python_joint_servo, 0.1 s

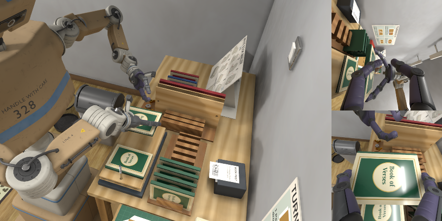R joints 83 3 -79 81 -52 -1 161, 401 147 204, 4 74 -67, 100 2 8, 126, tips 0 -85 139, 0 86 139. L joints 55 83 -100 127 33 11 -118, 406 237 262, 69 -72 3, 0 4 100, 19, tips 0 17 146, 0 -18 146. Torso joints 508. Base. Camera 680 -473 914, -19 69 -69, 94 32 6
right.servo_j([1.442, 0.050, -1.376, 1.421, -0.904, -0.010, 2.809])
right.gripper.move(0.126)
right.move_thumb(0.000, -0.085, 0.139)
right.move_index(0.000, 0.086, 0.139)
left.servo_j([0.956, 1.441, -1.739, 2.216, 0.574, 0.193, -2.058])
left.gripper.move(0.019)
left.move_thumb(0.000, 0.017, 0.146)
left.move_index(0.000, -0.018, 0.146)
torso.move(0.508)
base.move(0.000, 0.000, 0.000)

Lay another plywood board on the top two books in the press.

right.servo_j([1.434, -0.101, -1.420, 1.178, -0.937, 0.058, 2.745])
right.move_thumb(0.000, -0.072, 0.145)
right.move_index(0.000, 0.063, 0.147)
left.servo_j([1.100, 1.583, -1.606, 2.340, 0.243, -0.045, -1.588])
left.gripper.move(0.002)
left.move_thumb(0.000, 0.007, 0.142)
left.move_index(0.000, -0.002, 0.140)
